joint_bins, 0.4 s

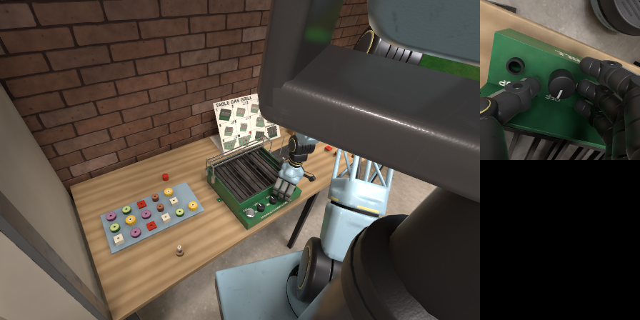R joints 32 43 13 120 -22 22 -132, 564 -191 77, -3 3 -100, -65 76 4, 46, tips 0 -37 176, 30 31 178, 0 32 178, -30 32 178. Torso joints 597. Base. Camera -72 294 947, 69 -26 -68, -27 -96 9

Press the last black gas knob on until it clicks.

132 118 135 134 132 138 127 72 128 129 128 128 128 128 128 128 128 128 128 128 128 128 128 128
